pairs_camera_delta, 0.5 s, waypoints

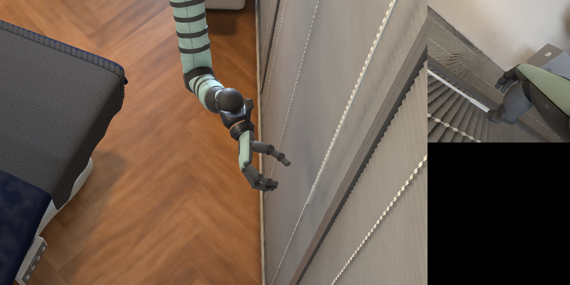R 162 76 1612, 86 49 -14, -51 76 -41, 51, tips 15 14 124, 23 80 126, 5 80 125, -14 80 122, -35 80 109. Base. Camera 2791, 3 -46 -89

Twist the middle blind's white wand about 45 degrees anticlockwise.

position x=+75 y=+45 z=-17 grip=-23 thumb thumb_x=+0 thumb_y=+11 thumb_z=+0 index index_x=-1 index_y=-11 index_z=+0 middle middle_x=+0 middle_y=-11 middle_z=+0 ring ring_x=+1 ring_y=-13 ring_z=+0 little little_x=+3 little_y=-13 little_z=+0 | base forward=+0 left=+0 turn_left=+0.0
